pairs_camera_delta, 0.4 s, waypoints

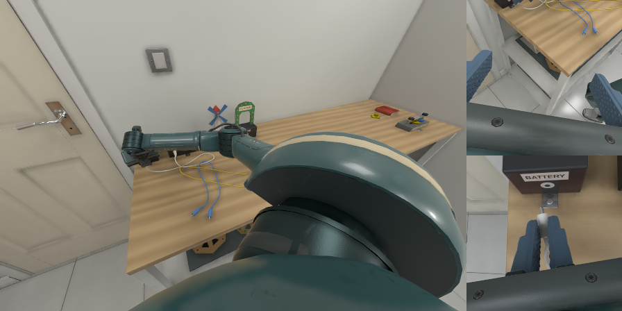R -374 26 661, -35 31 88, 82 -36 45, 11. L -458 138 102, 33 -10 94, 88 38 -27, 110. Base. Head -55 39. Camera 499, 0 -77 -63

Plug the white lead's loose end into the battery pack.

R: position x=-6 y=+3 z=+18 rotation rx=+0.0 ry=+8.7 rz=+7.1 grip=-11 | L: position x=+0 y=+0 z=+0 | base forward=+0 left=+0 turn_left=+0.0
